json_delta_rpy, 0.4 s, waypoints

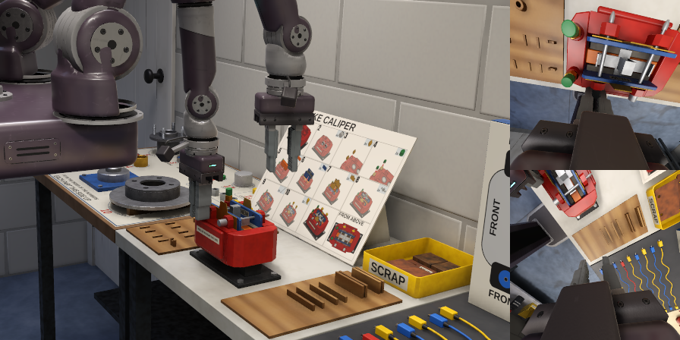R 393 -193 256, 1 0 -100, 94 -34 1, 28. L 351 21 111, 0 0 -100, 0 -100 0, 13. Base. Camera -314 -1185 557, 53 81 -25, 84 -54 4

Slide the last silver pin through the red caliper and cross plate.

{"right": {"position": {"x": 0.1, "y": 0.0, "z": -0.1}}, "left": {"position": {"x": 5.1, "y": -0.3, "z": 0.2}, "rotation": {"roll": 0.0, "pitch": -0.1, "yaw": 0.0}, "grip": 0.00}, "base": {"forward": -0.2, "left": 0.0, "turn_left": 0.0}}
